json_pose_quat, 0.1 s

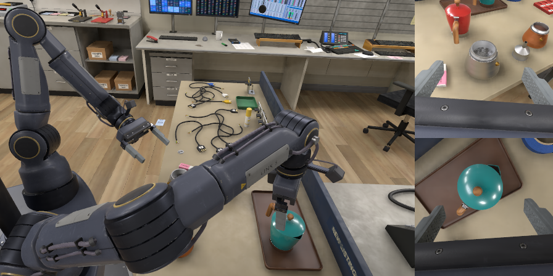R 588 -363 165, 16 -5 -99, -82 -56 -11, 110. L 392 46 120, 43 -80 -42, -88 -47 0, 110. Base. Camera 198 -618 638, 43 71 -56, 87 -49 5
{"right": {"position": [0.588, -0.363, 0.165], "rotation": [0.016, -0.880, 0.466, -0.083], "gripper": 0.110}, "left": {"position": [0.392, 0.046, 0.120], "rotation": [0.275, 0.724, -0.433, 0.460], "gripper": 0.110}, "base": [0.000, 0.000, 0.000]}

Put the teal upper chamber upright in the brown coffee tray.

{"right": {"position": [0.566, -0.357, 0.184], "rotation": [0.032, -0.872, 0.462, -0.156]}}
